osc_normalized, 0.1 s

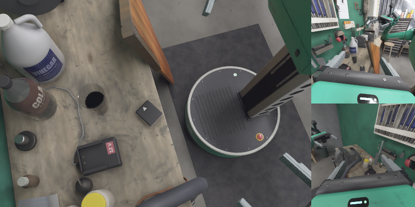R 453 -24 1474, 57 79 -22, 82 -52 25, 110. L 398 335 1410, 43 -89 -16, -90 -40 -17, 110. Camera 582 278 1900, -7 -26 -96, -96 28 0

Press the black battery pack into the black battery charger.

[0.004, 0.000, 0.060, 0.000, 0.000, 0.000, -1.00, 0.002, 0.005, 0.061, 0.000, 0.000, 0.000, -1.00]
